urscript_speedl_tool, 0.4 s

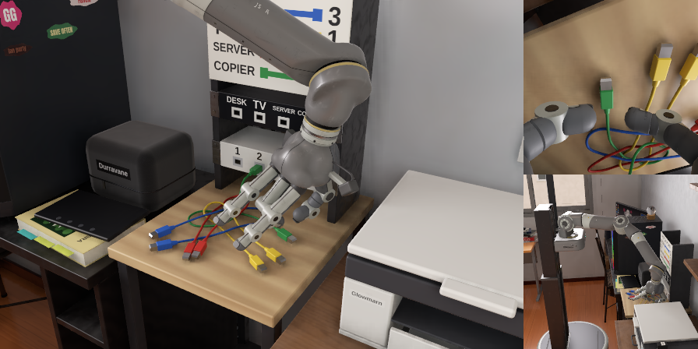R 48 456 752, -24 96 12, -80 -13 -59, 25, tips 0 -25 158, 30 123 159, 0 23 161, -30 125 157. Camera 495, 0 44 90, 100 0 0

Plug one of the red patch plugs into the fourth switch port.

speedl(in_tool([-0.002, -0.004, 0.050, 0.07, 0.00, 0.26]), a=5)
rq_move(214)
set_thumb([0.000, 0.000, 0.000])
set_index([0.000, 0.000, 0.000])
set_middle([0.000, 0.000, 0.000])
set_ring([0.000, 0.000, 0.000])
